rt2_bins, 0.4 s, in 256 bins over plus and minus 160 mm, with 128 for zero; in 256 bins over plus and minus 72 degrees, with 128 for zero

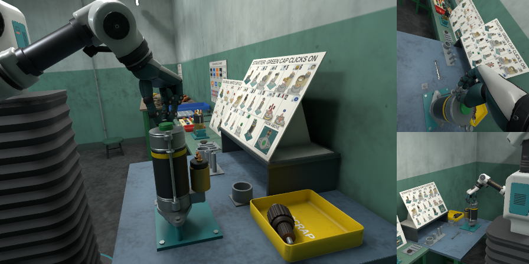R 486 -408 254, 6 -5 -100, 69 72 1, 16, tips 15 31 125, 23 62 125, 6 63 125, -10 40 66, -22 39 59. Base. Camera 461 -973 361, 18 95 -25, 98 -20 -7

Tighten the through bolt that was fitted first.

0 129 128 127 126 131 183 212 128 128 128 128 128 128 128 128 128 128 128 128 128 128 128 128 128 128
